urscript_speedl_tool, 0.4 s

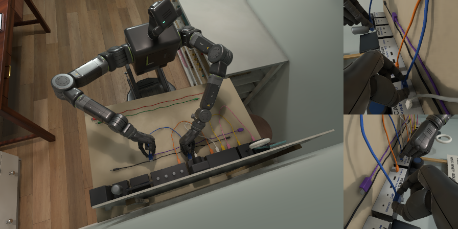R -58 912 211, 22 63 -75, 96 -1 27, 6, tips 16 33 124, 16 63 125, 7 45 62, -10 43 56, -22 42 51. L 145 961 230, 21 63 -75, 96 2 29, 7, tips 15 -32 124, 15 -61 126, 7 -45 62, -10 -43 56, -22 -42 51. Base. Camera 997, 5 90 43, 100 -6 0

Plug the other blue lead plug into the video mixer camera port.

speedl(in_tool([0.000, 0.000, 0.000, 0.00, 0.00, 0.00]), a=5) # right
rq_move(255) # right
set_thumb([0.000, 0.000, 0.000]) # right
set_index([0.000, 0.000, 0.000]) # right
set_middle([0.000, 0.000, 0.000]) # right
set_ring([0.000, 0.000, 0.000]) # right
set_little([0.000, 0.000, 0.000]) # right
speedl(in_tool([-0.010, 0.005, 0.011, 0.02, 0.00, 0.02]), a=5) # left
rq_move(255) # left
set_thumb([0.000, 0.000, 0.000]) # left
set_index([0.000, 0.000, 0.000]) # left
set_middle([0.000, 0.000, 0.000]) # left
set_ring([0.000, 0.000, 0.000]) # left
set_little([0.000, 0.000, 0.000]) # left
set_base([0.000, 0.000, 0.000])
